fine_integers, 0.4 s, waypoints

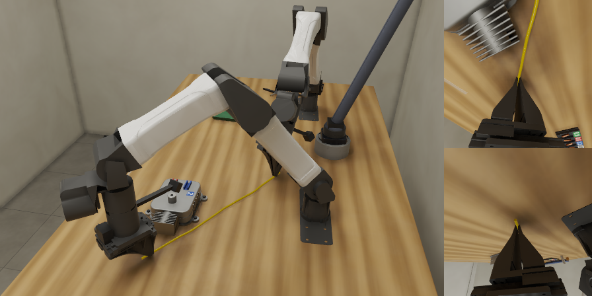R 159 157 14, 24 37 -90, -84 54 0, 3. L 405 483 13, 0 -1 -100, -76 65 0, 3. Camera 156 1041 605, 14 -85 -51, -99 -16 -1
15865,15653,1399,-13045,23875,3010,255,40455,48350,1321,13154,-28481,109,270

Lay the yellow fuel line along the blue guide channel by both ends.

16882,15301,9075,-14353,22980,3587,0,40447,48328,8630,16327,-26774,303,0
